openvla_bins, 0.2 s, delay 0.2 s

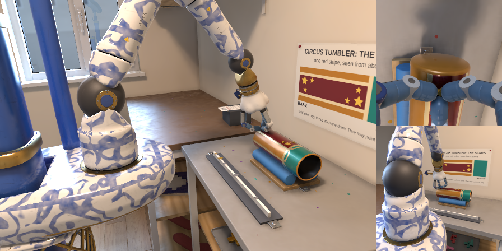R 251 12 898, 38 81 45, 92 -28 -27, 6, tips 0 -11 134, 9 6 134, -9 5 133. Base. Camera 429, -6 -95 -32

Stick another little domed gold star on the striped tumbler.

128 129 129 128 128 128 0 128 128 128 128 128 128 128 128 128 128 128 128
